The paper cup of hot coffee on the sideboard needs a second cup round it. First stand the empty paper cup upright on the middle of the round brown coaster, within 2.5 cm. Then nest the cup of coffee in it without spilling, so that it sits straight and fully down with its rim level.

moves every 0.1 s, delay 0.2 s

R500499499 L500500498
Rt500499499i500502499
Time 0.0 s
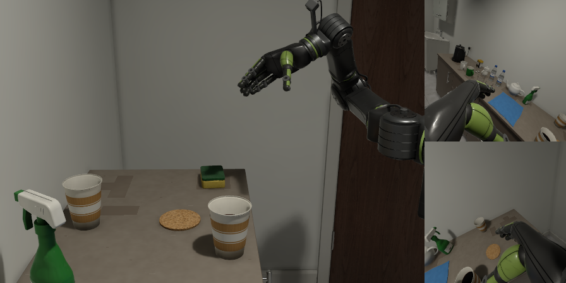C519 R529560517457560432420509559096t515488623i521606624m504606625r487607622l472604602e599579585 L605546408425553540552510585096t515512623i521394624m504394625r487393622l472396602e685564353

Rt500492497i500509496m500505498r500503499
Rt498485492i500516491m500513492r500510495l499505497
Rt499480487i500522485m500519487r500516490l499511492
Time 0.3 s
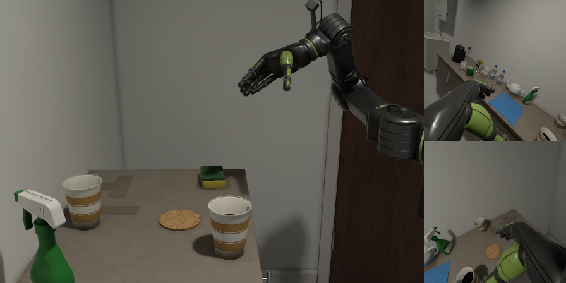C519 R529560518457560432420509559096t515488623i521606624m504606625r487607622l472604602e599579585 L606546408425553540552510585096t515512623i521394624m504394625r487393622l472396602e685564353

Rt500483487i500515488m500518486r500517488l498518484
Rt500490491i500511489m500512490r500511491l499514487
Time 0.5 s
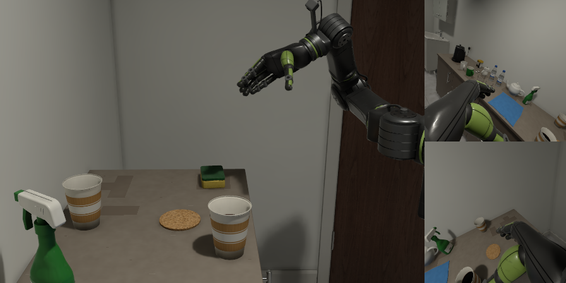C519 R529560518457560432420509559096t515484622i521608623m504609624r487608621l472604602e599579585 L606546408425553540552510585096t515512623i521394624m504394625r487393622l472396602e685564353

Rt501496495r500507493
Rr500505495l499505494
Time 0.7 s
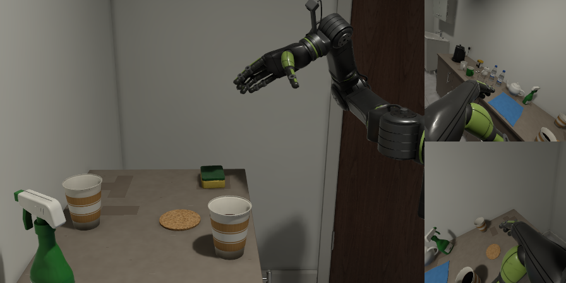C519 R529560518457560432420509559096t514468611i521624613m504624613r487622613l471615594e599579585 L606546408425553540552510585096t515512623i521394624m504394625r487393622l472396602e685564353

Ri500501499r500504496
R499499498
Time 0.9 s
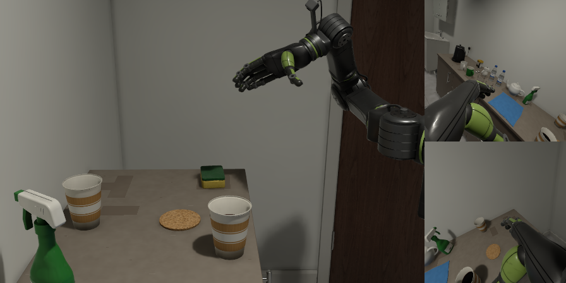C519 R529560518457560432420509559096t514465608i521628609m504629609r487626609l470622587e599579585 L606546408425553539552510585096t515512623i521394624m504394625r487393622l472396602e685564353

R494495497500500501500
R486490495500500503500
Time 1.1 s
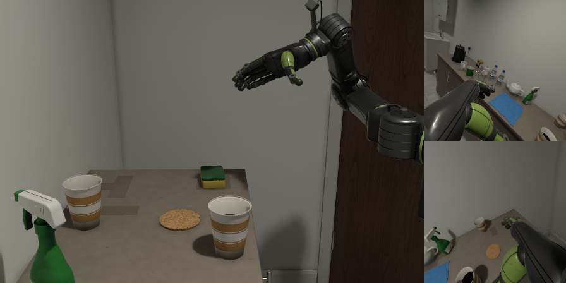C519 R529560518457560432420509559096t515464606i521630607m504630608r487630605l469625584e599579585 L606546408425553539552510585096t515512623i521394624m504394625r487393622l472396602e685564353

R477484493499500504500
R467480490498500505500
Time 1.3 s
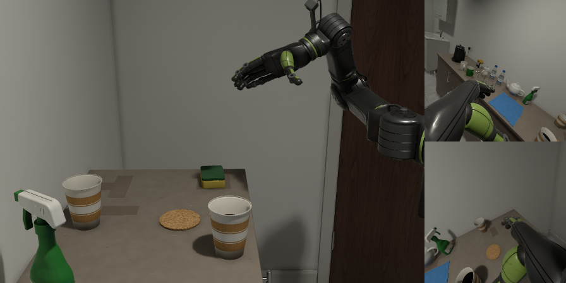C519 R528560517457560432420509559096t515464606i521630607m504630608r487630604l469625583e598579585 L606546408425553539552510585096t515512623i521394624m504394625r487393622l472396602e685564353

R458479488498500506500
R450480486497501506500
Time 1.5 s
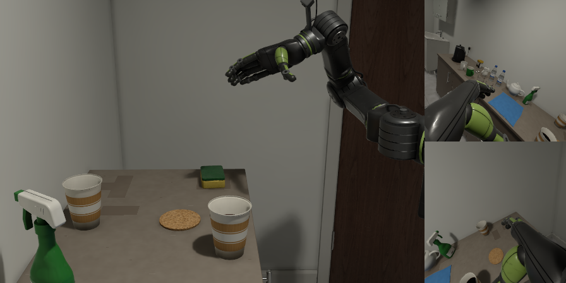C519 R525557517456559432419507559096t515464606i521630607m504630608r487631604l469625583e594577584 L606546408425553539552510585096t515512623i521394624m504394625r487393622l472396602e685564353

R443483484497502506500e463487485
R436489483497502506500
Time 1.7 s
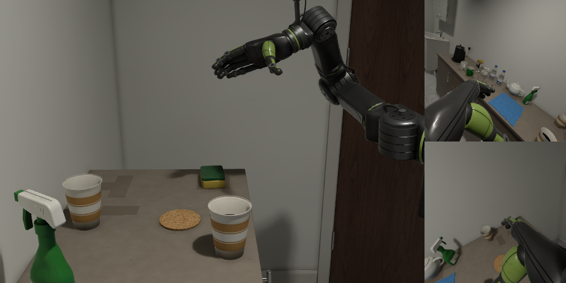C519 R514552514453555431419504559096t515464606i521630607m504630608r487631604l469625583e587574582 L606546408425553539551510585096t515512623i521394624m504394625r487393622l472396602e685564353

R431499483497503506500
R427512485497504505500e458507477
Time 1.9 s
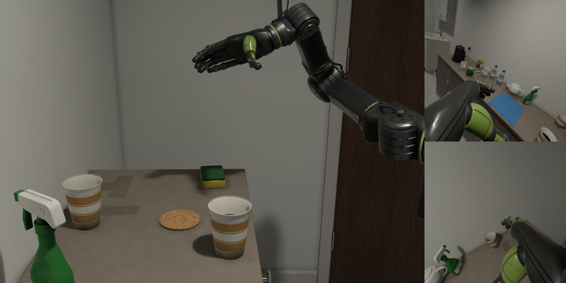C519 R505549512451553430419503559096t515464606i521630607m504630608r487631604l469625583e579571579 L605546408425553539551510585096t515512623i521394624m504394625r487393622l472396602e685564353

R426525488498505503500e461512476
R429537492499507502500e464519476
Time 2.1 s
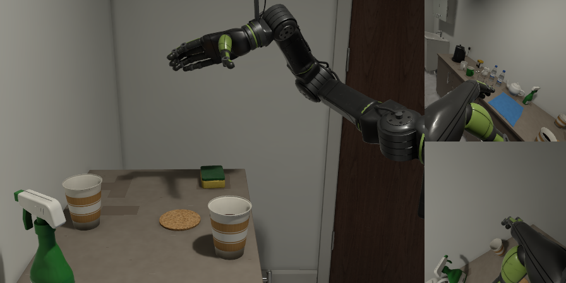C519 R486547508447549430420500560096t515464606i521630607m504630608r487631604l469625583e569571574 L606546408425553539551510585096t515512623i521394624m504394625r487393622l472396602e685564353

R435548496501508501500e468524476
R443557500502507499500e476527479
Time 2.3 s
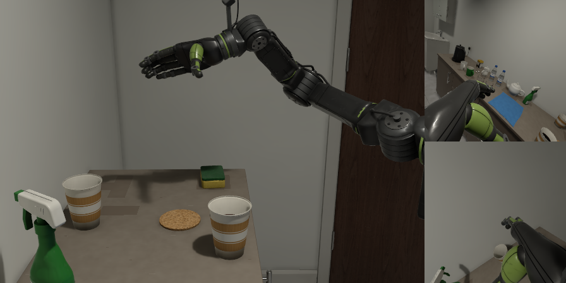C519 R470553505444547431422500563096t515464606i521630607m504630608r487631604l469625583e560573569 L605546408425553539551510585096t515512623i521394624m504394625r487393622l472396602e685564353

R451562505503507498500e481528482
R461563509504507498500e486526484
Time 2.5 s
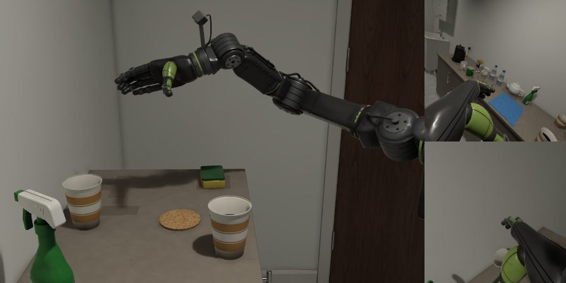C519 R455563505441547435426499567096t515464606i521630607m504630608r487631604l469625583e553579564 L605546408425553539551510585096t515512623i521394624m504394625r487393622l472396602e685564353

R471558510504506498500e491525488 L501499500
R481549510504505498500e495523491
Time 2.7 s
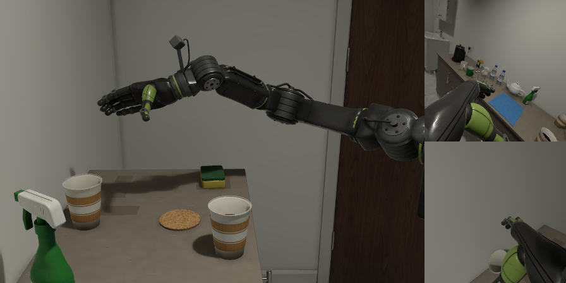C519 R444577506439550438429499570096t515464606i521630607m504630608r487631604l469625583e548585560 L605546407425553539552510585096t515512623i521394624m504394625r487393622l472396602e685564353

R488536508503504498500e497516494
R494522506502503499500e498510496
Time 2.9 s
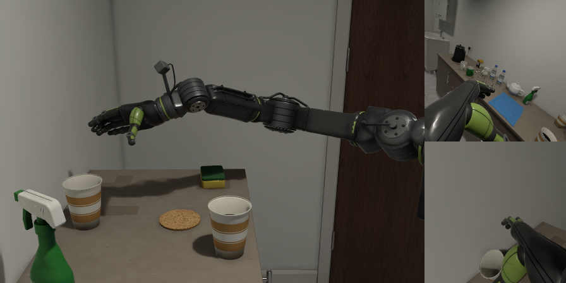C519 R439588508438552442431499572096t515464606i521630607m504630608r487631604l469625583e546590557 L605546407425553540552510585096t515512623i521394624m504394625r487393622l472396602e685564353

R498508502e499505498
hold
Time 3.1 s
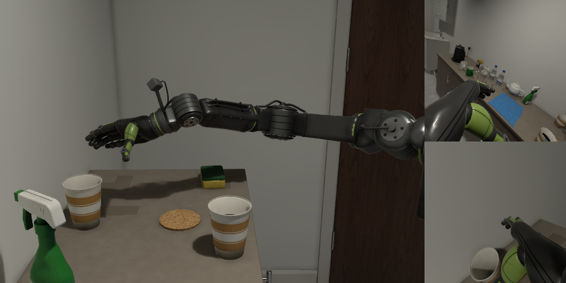C519 R435598510437555445433498574096t515464606i521630607m504630608r487631604l469625583e545594556 L605546408425553539552510585096t515512623i521394624m504394625r487393622l472396602e685564353

hold
hold
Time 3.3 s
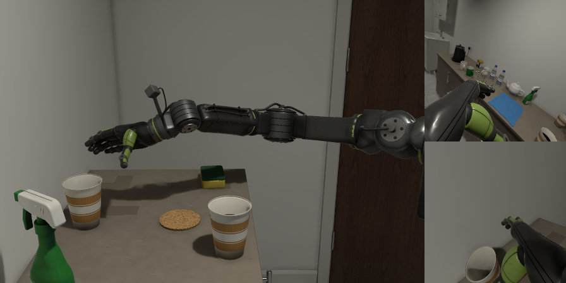C519 R433603511436556446434497575096t515464606i521630607m504630608r487631604l469625583e545595555 L605546408425553540552510585096t515512623i521394624m504394625r487393622l472396602e685564353

hold
hold
R502498499
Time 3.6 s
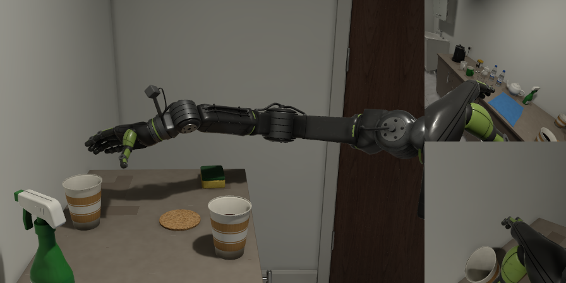C519 R433602511436556447434497575096t515464606i521630607m504630608r487631604l469625583e545595555 L605546408425553540552510585096t515512623i521394624m504394625r487393622l472396602e685564353

R502497499
R502497499
hold
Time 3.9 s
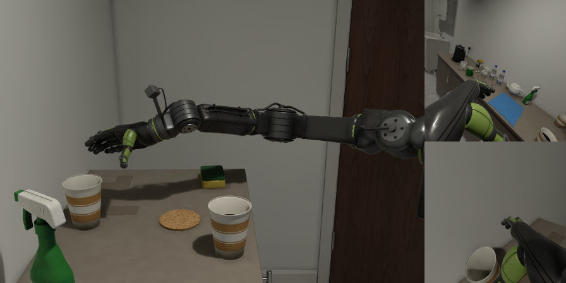C519 R434602511436556447434497575096t515464606i521630607m504630608r487631604l469625583e545595555 L605546408425553540552510585096t515512623i521394624m504394625r487393622l472396602e685564353

hold
R498502497t500502502i500497503m500498502r500498502l501498503
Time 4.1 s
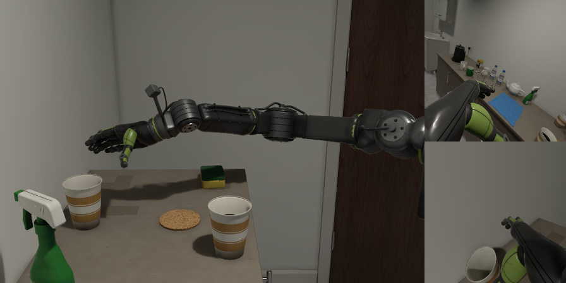C519 R434602511436555447434497575096t515464606i521630607m504630608r487631604l469625583e545595556 L605546408425553540552510585096t515512623i521394624m504394625r487393622l472396602e685564353

R495506493t500509508i500487510m500488510r500488510l503490511
R490513489t500512509i500487510l503490511
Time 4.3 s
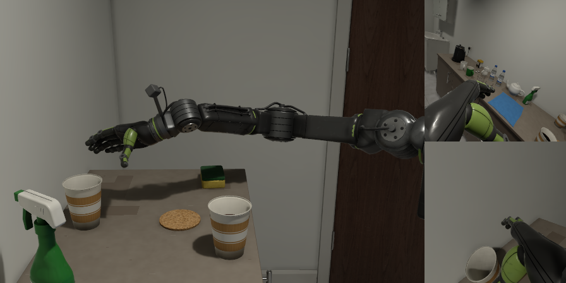C519 R434602511436555447434497575096t515464606i521630607m504630608r487631604l469625583e545595556 L605546408425553540552510585096t515512623i521394624m504394625r487393622l472396602e685564353

R487517485t500510508i500487509m500488509r500488509l502489510
R486519484t500507505i500488508m500488508r500488508l500489509
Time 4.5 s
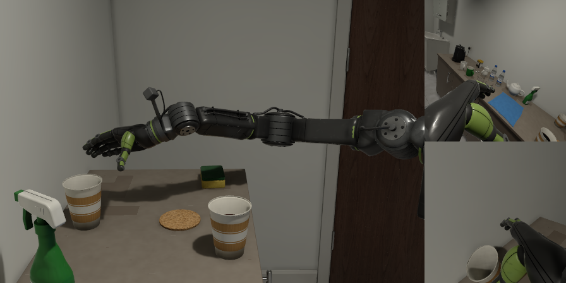C519 R432604509436555447434497575096t515469611i521623613m504624614r487624610l471620589e544597553 L605546408425553540552510585096t515512623i521394624m504394625r487393622l472396602e685564353

R487516486500500500500t500504503i500494504m500495503r500490507l500495504
R491512490t500504502i500494503m500495503r500496503l500495504
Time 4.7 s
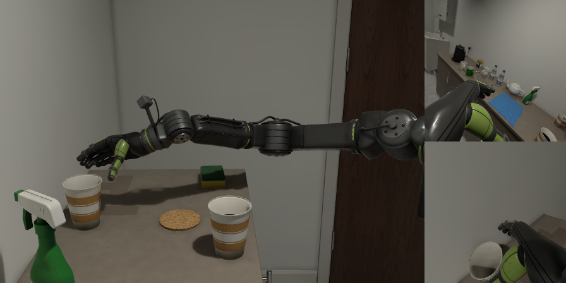C519 R430607507436556446434497575096t515474615i521617617m504618618r487619614l472615594e542602549 L605546408425553539552510585096t515512623i521394624m504394625r487393622l472396602e685564353

R495506493t500504502m500496502r500497502
R498502497t500506503i500498501
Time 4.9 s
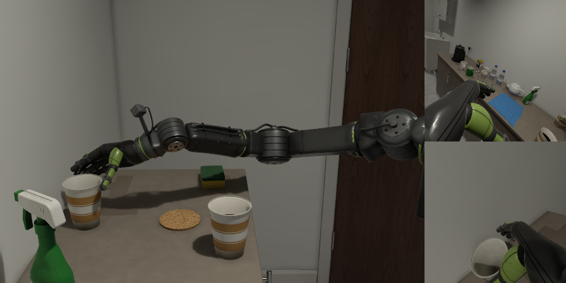C519 R426612503437556446434498575096t515478618i521610622m504612622r487611620l472609599e540606544 L605546408425553540552510585096t515512623i521394624m504394625r487393622l472396602e685564353

Rt500502500i500497501m500498500
Rt500513503i500490503m500494501
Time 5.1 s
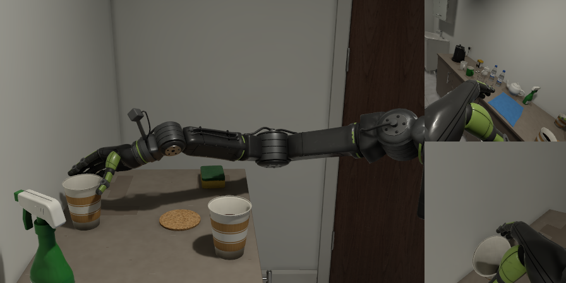C519 R425614502437556446434497575096t515481620i521608622m504610624r487610620l472607600e539607541 L605546408425553540552510585096t515512623i521394624m504394625r487393622l472396602e685564353

Rt500503501i500501500m500499500
Rt500512503i500497501m500497501
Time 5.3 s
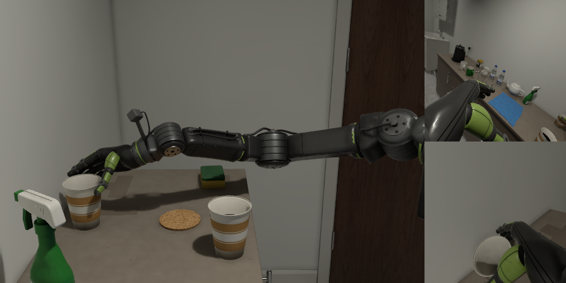C519 R425614502437556446434497575096t515484620i521607623m504608624r487609621l472607601e539607541 L605546408425553540552510585096t515512623i521394624m504394625r487393622l472396602e685564353

Rt500496500i500505499m500503500
hold
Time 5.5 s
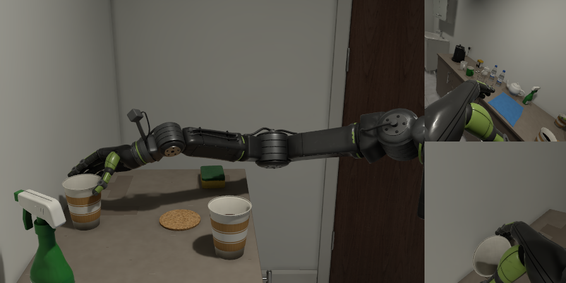C519 R425614502437556446434497575096t515490622i521603624m504605625r487609621l472607601e539607541 L605546408425553540552510585096t515512623i521394624m504394625r487393622l472396602e685564353

R501499501
hold
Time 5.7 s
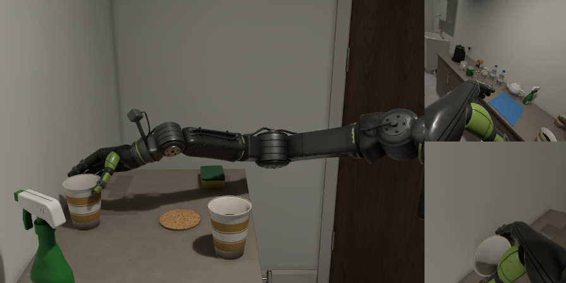C519 R425614502437556446434497575096t515490623i521606624m504607625r487609621l472607601e539607541 L605546408425553540552510585096t515512623i521394624m504394625r487393622l472396602e685564353

hold
hold
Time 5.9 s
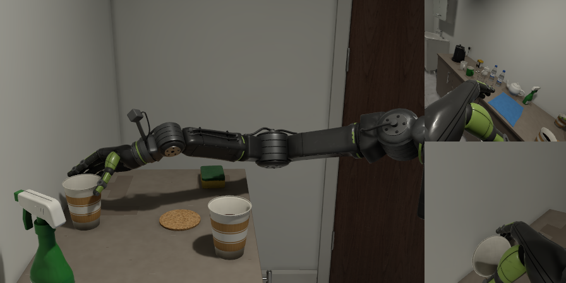C519 R425614502437556447434497575096t515486622i521608623m504608625r487609621l472607601e539607541 L605546408425553540552510585096t515512623i521394624m504394625r487393622l472396602e685564353

R500499498t500511502i500487502m500488501r500487501l500490506
R499499496
Rt500509502i500491501m500489500r500487500
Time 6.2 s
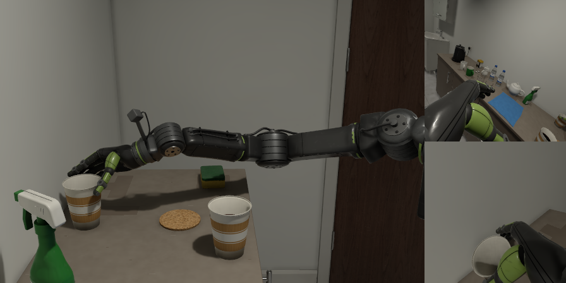C519 R425614502436556446434497575096t515486622i521607624m504608625r487608621l472606601e539607541 L605546408425553540552510585096t515512623i521394624m504394625r487393622l472396602e685564353

Rt500508501i500496500m500495500r500496500l501492503
R501499500t500502501i500501500m500495500r500496500l500498501
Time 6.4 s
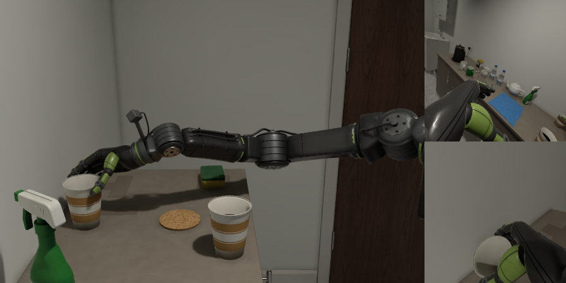C519 R424614502437556446434497575089t515494624i521597626m504599625r487599622l472599605e538608540 L605546408425553540552510585096t515512623i521394624m504394625r487393622l472396602e685564353

Rm500495500r500496500l500498501
Rt500504500i500498500m500499500r500496500l500498501
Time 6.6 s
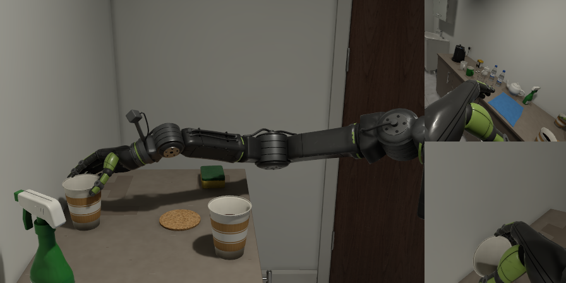C519 R424614501437556446434497575084t515497624i521596625m504595625r488594622l472594607e538608540 L605546408425553540552510585096t515512623i521394624m504394625r487393622l472396602e685564353

Rt500510501i500495501
Rt499510501i500495501
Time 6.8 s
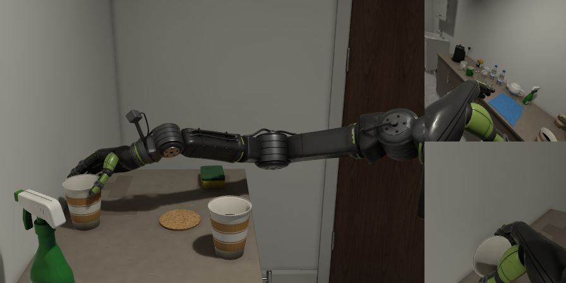C519 R424614502436556446434497575085t515496624i521597625m504594625r488592622l472595607e538608540 L605546408425553540552510585096t515512623i521394624m504394625r487393622l472396602e685564353

Rm500497500r500499500
R502495500i500495500
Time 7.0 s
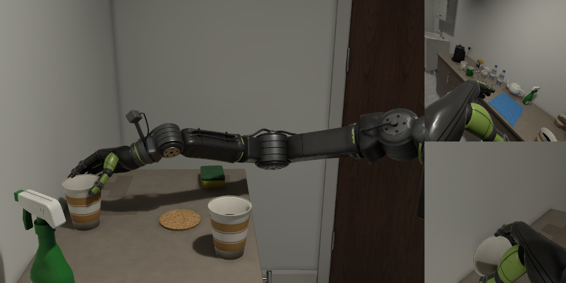C519 R424614501437556446434497575082t515498624i521596626m504595625r488590622l472592608e538608540 L605546408425553540552510585096t515512623i521394624m504394625r487393622l472396602e685564353

R502488500
R507480498500499500500
R516473495500498500500
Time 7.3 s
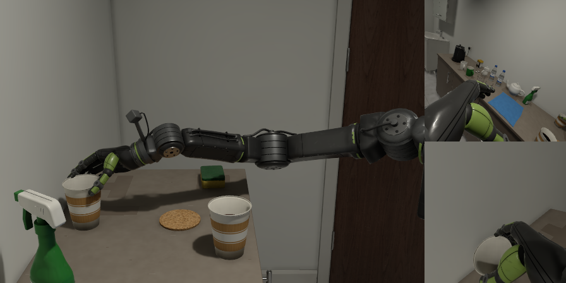C519 R424614501437556446434497575081t515499625i521595626m504594625r488590622l472591608e538608540 L605546408425553540552510585096t515512623i521394624m504394625r487393622l472396602e685564353

R528474493501498500500
R539482491501497501500e514483532
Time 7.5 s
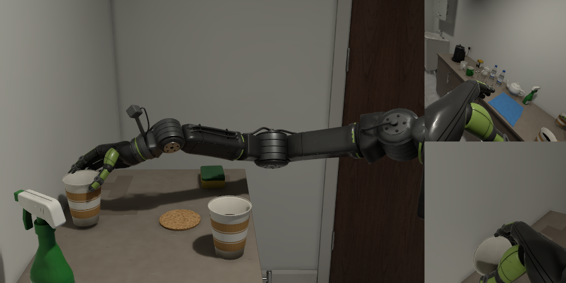C519 R425611501437556446434498575080t515499625i521594625m504594625r488590622l472591608e538607540 L605546408425553540552510585096t515512623i521394624m504394625r487393622l472396602e685564353

R545490490500496501500e519470540
R546494491500496500500e523445542
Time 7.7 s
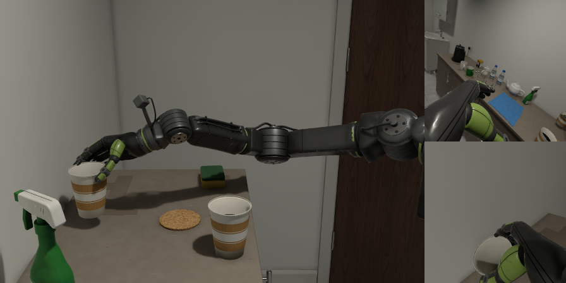C519 R429605500437556446433497574079t515500625i521594625m504594625r488590622l472591608e540604544 L605546408425553540552510585096t515512623i521394624m504394625r487393622l472396602e685564353

R546496493500496500500t501506500m500497500r500499500l500499500e526425535
R548498500500496500500e531418525
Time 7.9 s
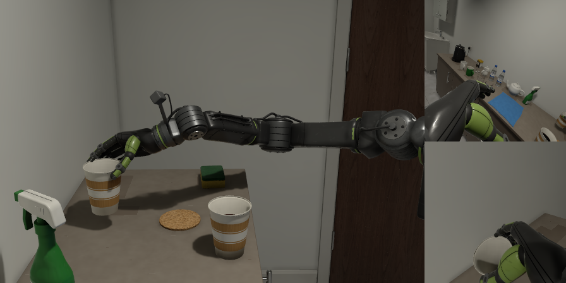C519 R440602498438555444431496572079t515500625i521594625m504594625r488590622l472591608e544599553 L605546408425553540552510585096t515512623i521394624m504394625r487393622l472396602e685564353

R550500510500496499500i500496501
R550501517500496499500t501507501i500495501m500496500r500498500l500499500
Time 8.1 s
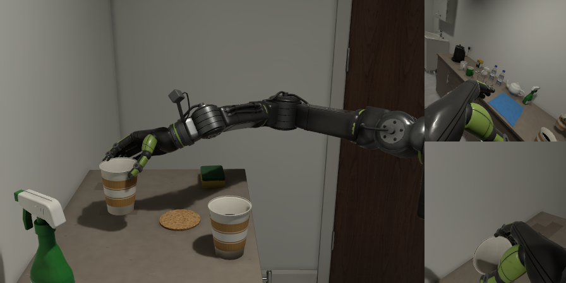C519 R450601496439555443429496570078t515500625i521594625m504593625r488589622l473591609e549583561 L605546408425553540552510585096t515512623i521394624m504394625r487393622l472396602e685564353

R547504520500496499500e541468518
R538510518e534491519
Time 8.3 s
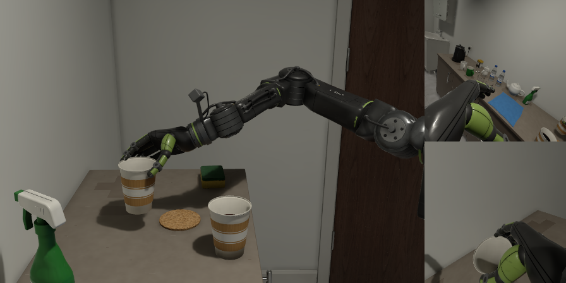C519 R461602497441555441427496569078t515501624i521594625m504593625r488589622l472590609e557567565 L605546407425553540552510585096t515512623i521394624m504394625r487393622l472396602e685564353

R528516513500498499500e523506516
R516517507e512510511
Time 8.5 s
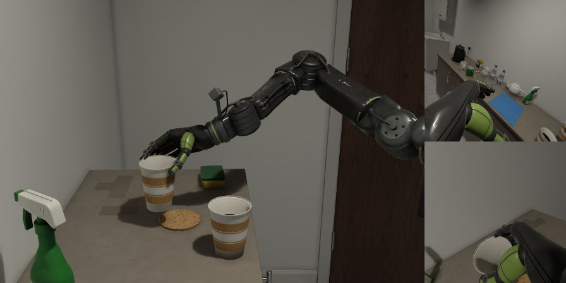C519 R471602502443555439426496567077t516500625i521593626m504592625r488588622l473589609e566559569 L605546408425553540552510585096t515512623i521394624m504394625r487393622l472396602e685564353

R507512502e503509505
R502506499e500506502
